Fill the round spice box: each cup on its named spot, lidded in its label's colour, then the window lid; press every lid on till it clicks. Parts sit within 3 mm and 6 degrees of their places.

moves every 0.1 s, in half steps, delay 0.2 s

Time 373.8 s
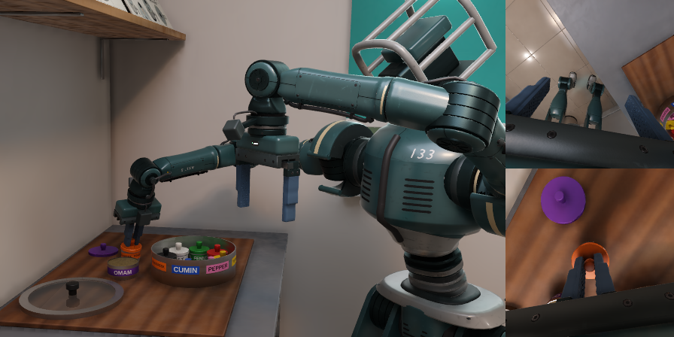C509 R421611618478593528578500562014e496551641 L506555479500600500439500579110e572512447

R497508503483500484500
R497508503482500486500
R498514504489500491500
R498522504
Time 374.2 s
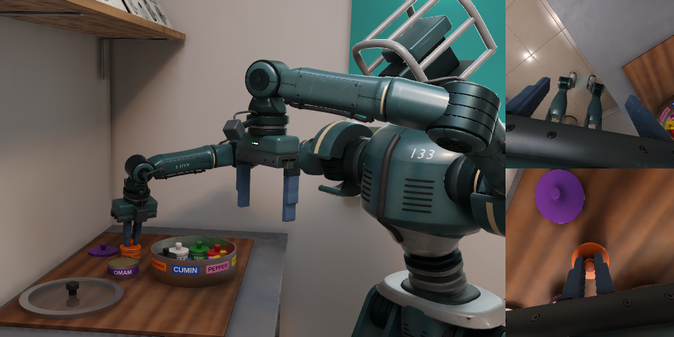C509 R420612618488598515578500562014e495551640 L506555479500600500439500579110e572512447

R498530504
R498536504
R498536504
hold
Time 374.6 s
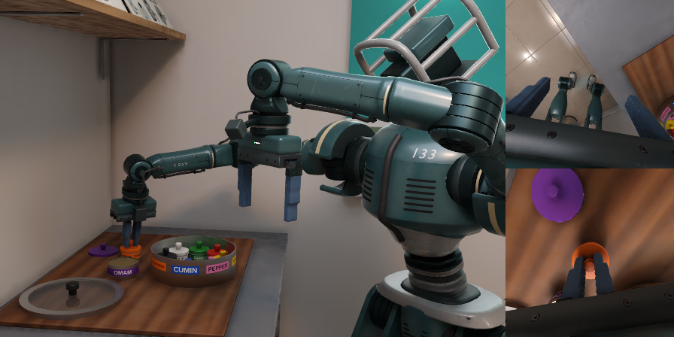C509 R420613618488598513579501562014e495552640 L507555478499600500439500579110e572512447

hold
R498518504
R499498502
R499470502
R500438500
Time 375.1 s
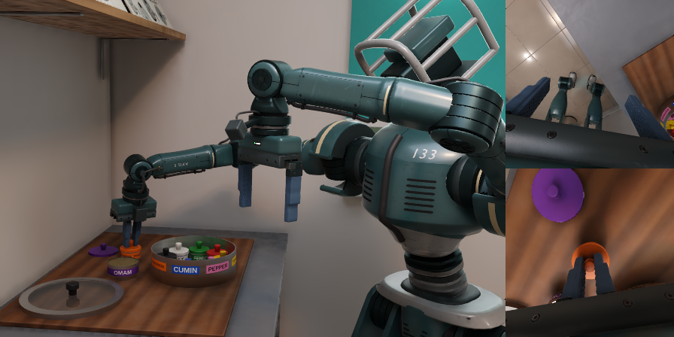C509 R420613618489598513578501562014e495552640 L506555479500600500439500579110e572512447

R504416495
R509410489502498501500
R528430468502496501500
R550454447
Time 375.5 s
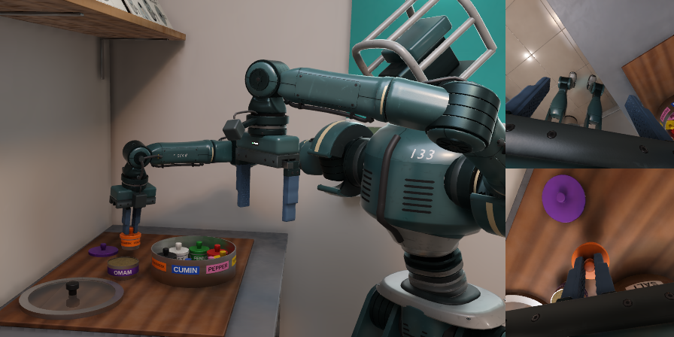C509 R421599618489598514578500562014e495549640 L506555479500600500439500579110e572512447

R561476434500498500500
R566492428498496499500
R570502425
R569502427498498499500
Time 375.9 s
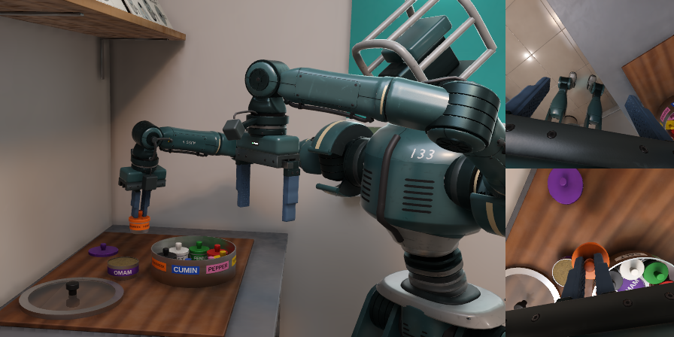C509 R432590606488598514576500565014e497548643 L506555479500600500439500579110e572512447

R566502428498498499500
R562502432499498497500e489498489 Le500500500
R549502449501498498500
R531500465500498500500
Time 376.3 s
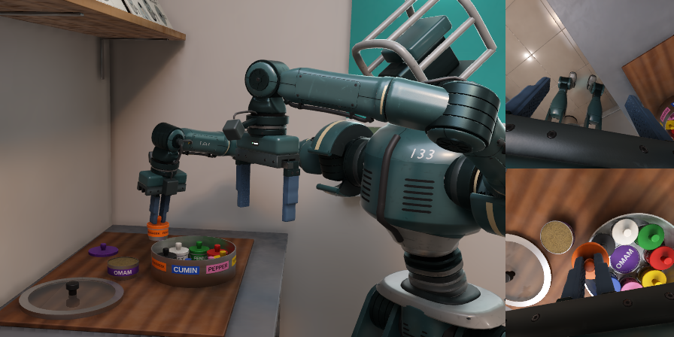C509 R446590590488598513575500566014e496548642 L506555479500600500439500579110e572512447

R516502483
hold
hold
R500500500
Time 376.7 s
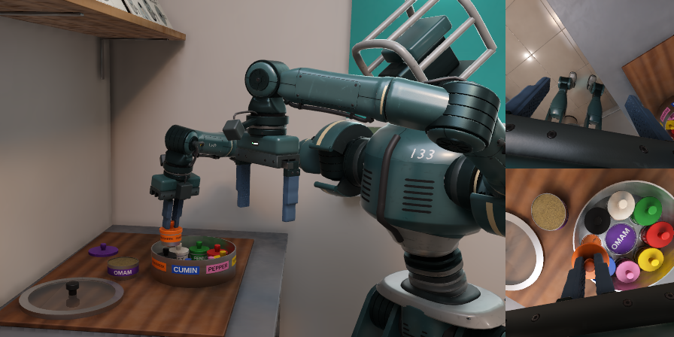C509 R452590584488598514574500567014e495548640 L506555479500600500439500579110e572512447

R500502500
R496518505
R492538510
R493556506
R497566503
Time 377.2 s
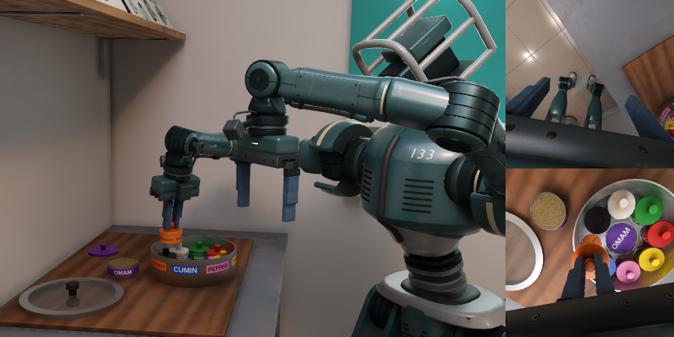C509 R451593584488598514574500567014e495548641 L506555479500600500439500579110e572512447

R498562499
R496548498
R497536497
R499526497
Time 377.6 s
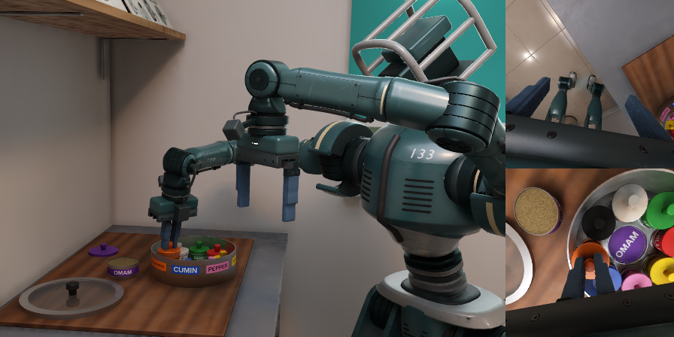C509 R450606585488598514575500567014e495550641 L506555479500600500439500579110e572512447

R503518499
R502512501498498499500
R502506501
R500502500500500500500
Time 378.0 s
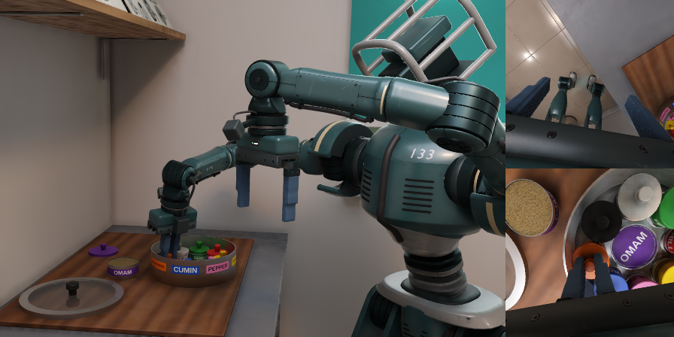C509 R450612585488598514575500567014e495551641 L506555479500600500439500579110e572512447

hold
hold
R500504500500500500510
hold
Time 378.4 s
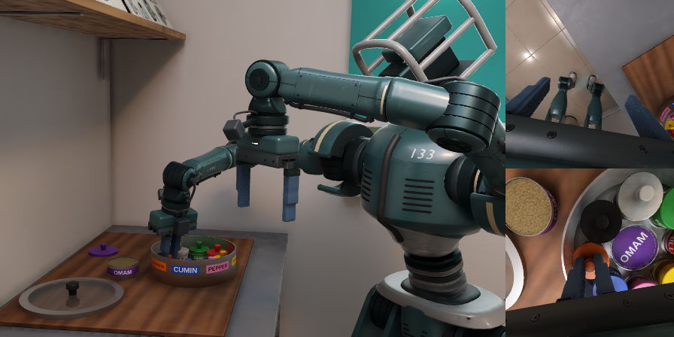C509 R450612585488598513574500567014e495551641 L506555479500600500439500579110e572512447

hold
hold
R501498503
R501480503
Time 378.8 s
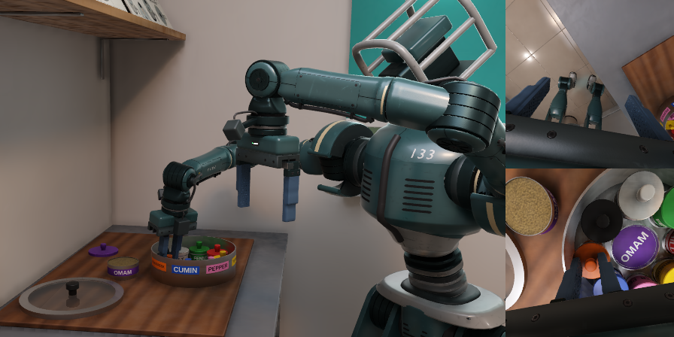C509 R450612584487598513574500567024e495551641 L506555479500600500439500579110e572512447

R497456503
R481438516
R462438534504498502500
R441462554503498503500
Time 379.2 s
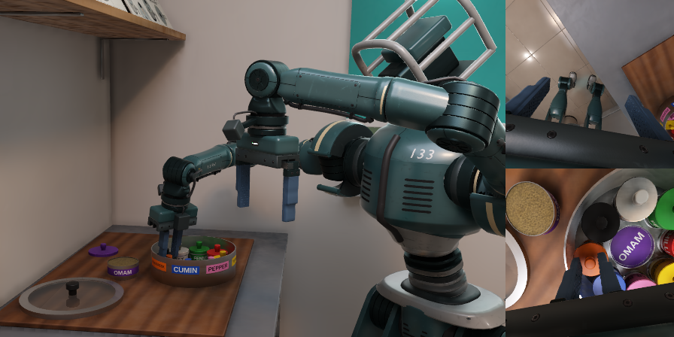C509 R450606585488598513574500567024e496549641 L506555479500600500439500579110e572512447

R430488564503498503512
R426498571505498504500
R424500570505498504500
R424500570503498503500
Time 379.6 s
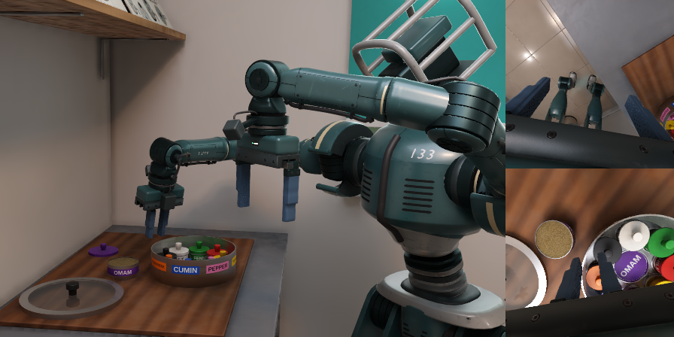C509 R437599597486598515573500568029e497548642 L506555479500600500439500579110e572512447

R424502570503496503500
R424502570505496504500
R423500568505498504500
R423498568505498504500e472502467
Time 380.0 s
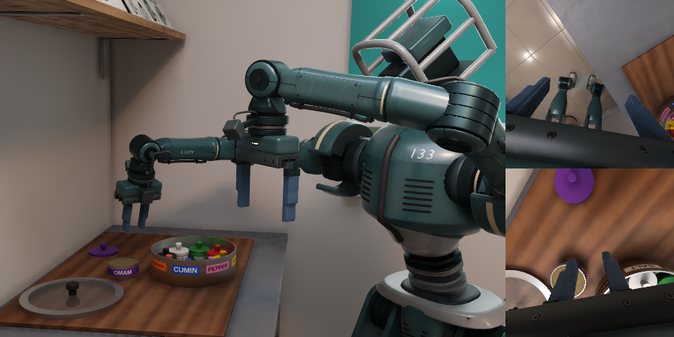C509 R421599613483597517572500570036e494550639 L506555479500600500439500579110e572512447

R424502569505498504500
R431520563505498504500
R443540550505498504500
R464546531
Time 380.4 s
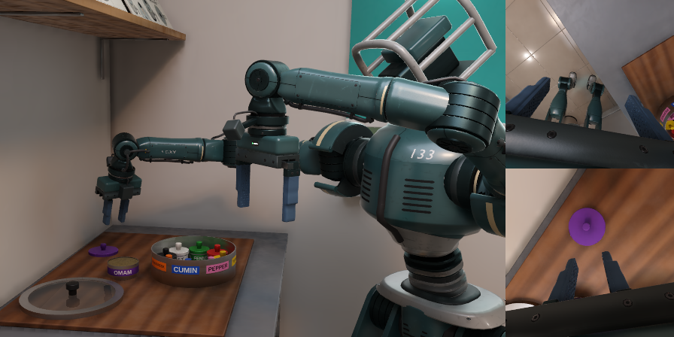C509 R405599628481596519571500571036e487551630 L506555479500600500439500579110e572512447

R484540513503498503500
R495522502
hold
hold
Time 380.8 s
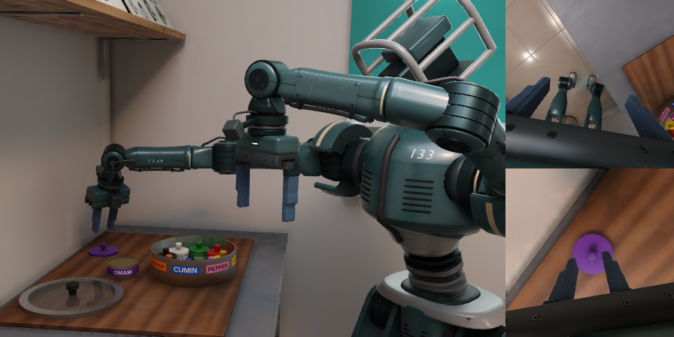C509 R398608634479596521570500572036e484554625 L506555479500600500439500579110e572512447

hold
R499518502
R498538504
R499550502
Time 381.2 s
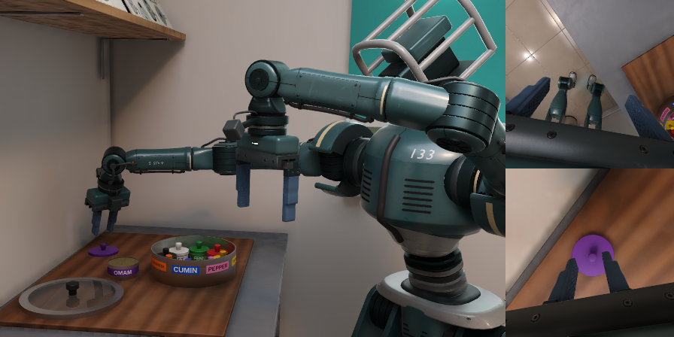C509 R398610634479595521570500572036e484554625 L506555479500600500439500579110e572512447

R500550500500500500492
R500540500
R500526500
R500514500
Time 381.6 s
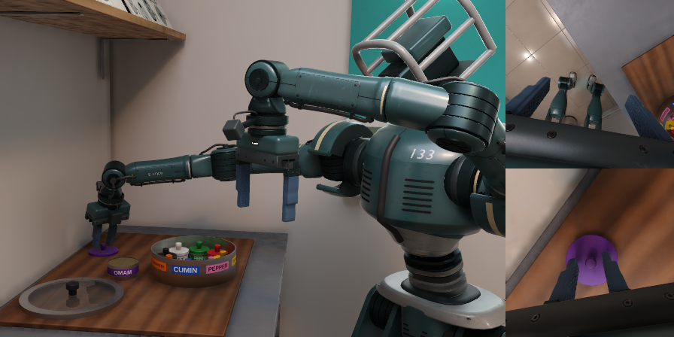C509 R398620635479595521570500571028e484558623 L506555479500600500439500579110e572512447

hold
hold
R500508500499500497472
hold
hold
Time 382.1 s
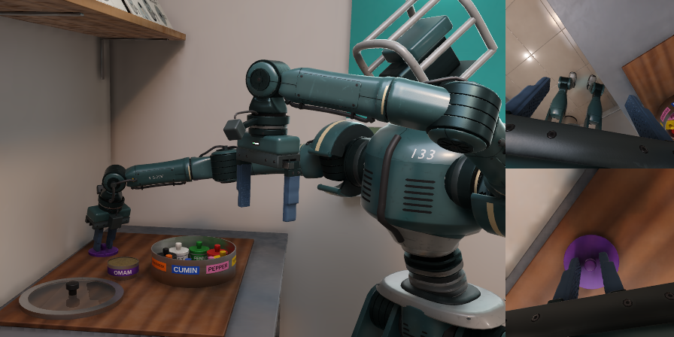C509 R398620635478595521570500571028e484558622 L506555479500600500439500579110e572512447

hold
hold
hold
hold
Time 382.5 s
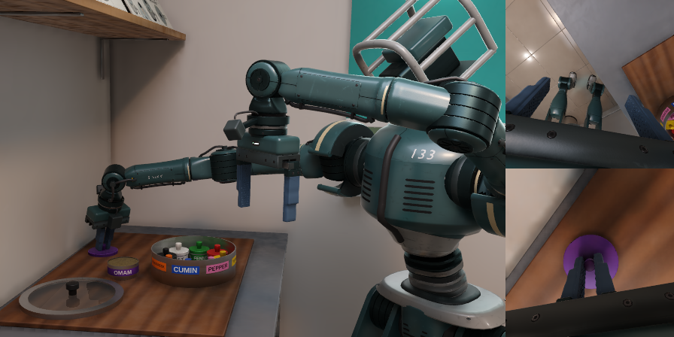C509 R398620634479596520570500571014e483558622 L506555479500600500439500579110e572512447

hold
R500482500
R500452500
R500416500500498500500
R504398495502496501500
R515406474500496500500
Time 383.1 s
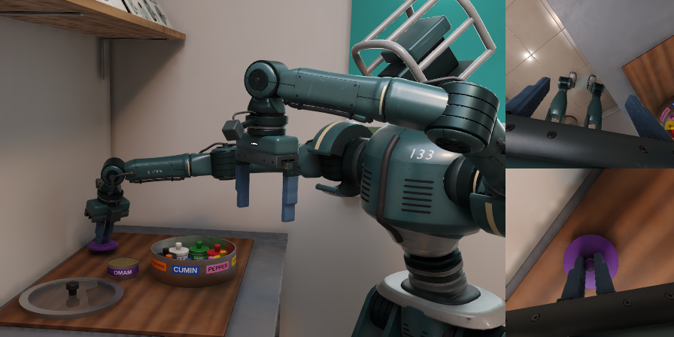C509 R398611634479596520569500572014e484554624 L506555479500600500439500579110e572512447

R529428445500496500500
R541460422500496500500
R549488408500496500500
R551502402498496499500
